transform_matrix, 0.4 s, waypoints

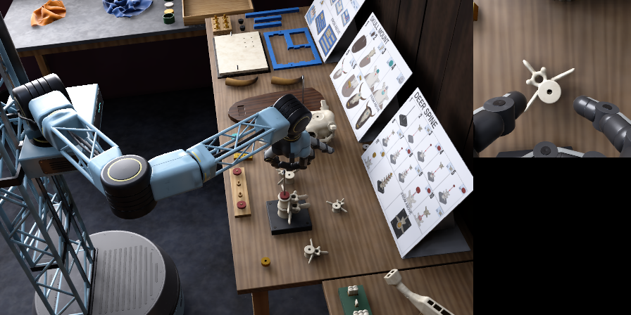R 763 -138 941, 5 33 -94, 99 -15 0, 48, tips 0 -39 176, 30 125 157, 0 33 178, -30 -25 119. Base. Camera 535 -1292 2041, 4 74 -67, 99 -12 -8
matrix: 0.139 0.989 0.050 0.763 0.932 -0.148 0.329 -0.138 0.333 0.001 -0.943 0.941; gripper: 0.048; thumb: 0.000 -0.039 0.176; index: 0.030 0.125 0.157; middle: 0.000 0.033 0.178; ring: -0.030 -0.025 0.119
base: 0.000 0.000 0.000

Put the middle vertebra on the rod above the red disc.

matrix: 0.107 0.994 0.039 0.765 0.937 -0.114 0.331 -0.127 0.333 0.001 -0.943 0.914; index: 0.030 0.128 0.154; ring: -0.030 -0.025 0.120
